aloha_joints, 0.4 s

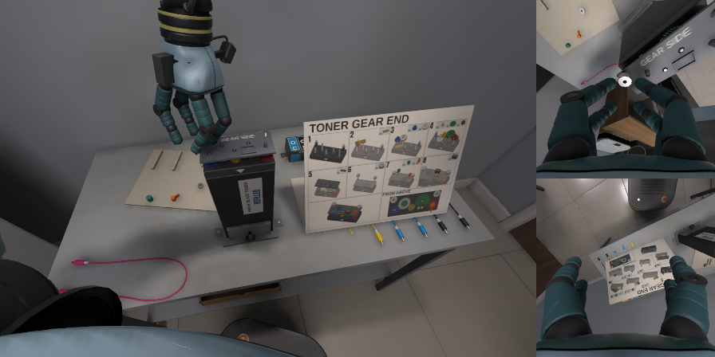R joints 158 49 -116 94 -45 115 135, 362 -250 495, 0 0 -100, 0 100 0, 112, tips 19 -66 131, 19 66 131, -19 66 131, -19 -66 131. L joints 140 46 -118 108 -47 102 -51, 362 200 346, -24 8 -97, -28 -96 -1, 23, tips 19 19 131, 19 -20 131, -19 -19 131, -19 19 131. Torso joints 622. Base. Camera 125 18 595, 59 15 -79, 25 -97 0
[2.439, 0.799, -2.058, 1.887, -0.819, 1.784, -0.898, 0.20, 0.019, 0.019, 0.131, 0.019, -0.020, 0.131, -0.019, -0.019, 0.131, -0.019, 0.019, 0.131, 2.756, 0.851, -2.021, 1.640, -0.787, 2.003, 2.360, 1.00, 0.019, -0.066, 0.131, 0.019, 0.066, 0.131, -0.019, 0.066, 0.131, -0.019, -0.066, 0.131, 0.622, 0.000, 0.000, 0.000]

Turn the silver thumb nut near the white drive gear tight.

[2.565, 0.909, -2.190, 1.943, -0.718, 1.568, 0.087, 0.20, 0.019, 0.019, 0.131, 0.019, -0.020, 0.131, -0.019, -0.019, 0.130, -0.019, 0.019, 0.131, 2.755, 0.850, -2.020, 1.638, -0.787, 2.005, 2.359, 1.00, 0.019, -0.066, 0.131, 0.019, 0.066, 0.131, -0.019, 0.066, 0.131, -0.019, -0.066, 0.131, 0.622, 0.000, 0.000, 0.000]
